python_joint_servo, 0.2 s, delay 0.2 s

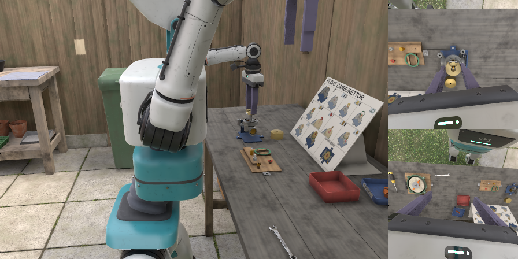R joints 163 10 -128 65 -21 110 -137, 360 -94 1342, 0 0 -100, 0 100 0, 128. L joints 103 89 -94 98 91 -99 22, 371 526 983, 0 0 -100, -23 97 0, 46. Torso joints 365. Base. Camera 107 -919 1437, 1 94 -35, 100 -2 -2
right.servo_j([2.839, 0.166, -2.226, 1.139, -0.362, 1.918, -2.390])
right.gripper.move(0.128)
left.servo_j([1.796, 1.551, -1.635, 1.704, 1.594, -1.733, 0.384])
left.gripper.move(0.046)
torso.move(0.365)
base.move(0.000, 0.000, 0.000)

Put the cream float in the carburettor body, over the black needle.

left.servo_j([1.753, 1.561, -1.658, 1.714, 1.583, -1.667, 0.383])
left.gripper.move(0.043)
